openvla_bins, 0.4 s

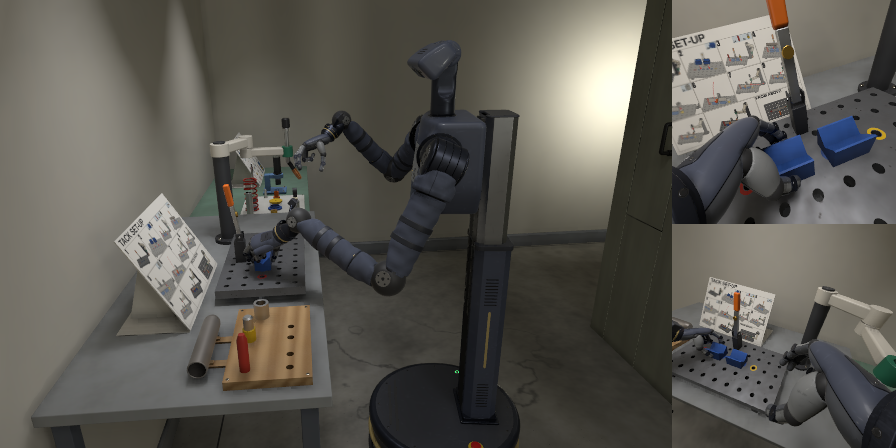R -92 -207 1776, -6 99 -15, -99 -8 -11, 62, tips 15 8 124, 24 85 125, 6 85 125, -10 40 66, -21 39 60. L -232 108 1540, -11 70 71, 99 6 9, 44, tips 15 -15 124, 24 -75 125, 6 -74 125, -10 -43 56, -22 -42 51. Base. Camera 1495, -3 -94 -34

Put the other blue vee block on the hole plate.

128 128 128 128 128 128 165 128 128 128 128 128 128 128 128 128 128 128 128 128 128 128 128 128 128 128 128 128 136 125 153 133 130 114 130 128 115 131 128 128 128 128 128 128 128 128 128
